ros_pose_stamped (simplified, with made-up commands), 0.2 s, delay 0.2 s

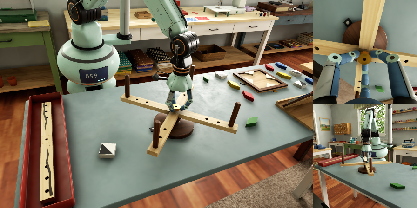R 509 245 876, 1 0 -100, -42 91 0, 28, tips 0 -23 146, 18 11 146, -19 11 146. Base. Camera 1099 -121 1371, -74 35 -58, 39 92 6
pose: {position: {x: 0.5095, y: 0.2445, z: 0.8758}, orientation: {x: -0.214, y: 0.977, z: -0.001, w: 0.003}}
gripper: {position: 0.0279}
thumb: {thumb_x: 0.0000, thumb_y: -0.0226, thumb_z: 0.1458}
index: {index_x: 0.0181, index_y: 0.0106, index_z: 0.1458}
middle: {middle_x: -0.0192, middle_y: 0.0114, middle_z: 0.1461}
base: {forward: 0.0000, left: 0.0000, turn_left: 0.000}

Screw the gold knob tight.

pose: {position: {x: 0.5094, y: 0.2434, z: 0.8757}, orientation: {x: 0.227, y: 0.974, z: -0.002, w: 0.003}}
gripper: {position: 0.0129}
thumb: {thumb_x: 0.0000, thumb_y: -0.0112, thumb_z: 0.1412}
index: {index_x: 0.0031, index_y: 0.0014, index_z: 0.1382}
middle: {middle_x: -0.0033, middle_y: 0.0013, middle_z: 0.1382}
base: {forward: -0.0001, left: 0.0000, turn_left: 0.000}
